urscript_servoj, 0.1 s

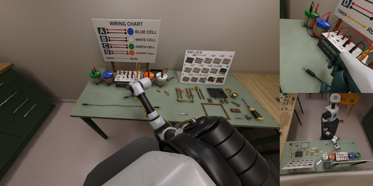R joints 13 9 104 15 -74 13, 523 -241 61, 8 23 -97, 99 -10 6, 25, tips 16 19 107, 16 74 108, 7 43 74, -10 40 66, -22 39 60. Torso joints 409. Base. Head -32 50. Camera 61 -44 657, 54 -34 -77, -52 -85 0
servoj([0.2217, 0.1531, 1.8213, 0.2606, -1.2957, 0.2237])
rq_move(189)
set_thumb([0.016, 0.019, 0.107])
set_index([0.016, 0.074, 0.108])
set_middle([0.007, 0.043, 0.074])
set_ring([-0.010, 0.040, 0.066])
set_little([-0.022, 0.039, 0.060])
set_torso([0.409])
set_base([0.000, 0.000, 0.0000])
set_head([-0.5512, 0.8712])

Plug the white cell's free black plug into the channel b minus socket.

servoj([0.2822, 0.1262, 1.7119, 0.2736, -1.2977, 0.2312])
set_ring([-0.010, 0.040, 0.065])
set_little([-0.021, 0.039, 0.059])
set_base([0.000, 0.000, -0.0001])
set_head([-0.5541, 0.8712])
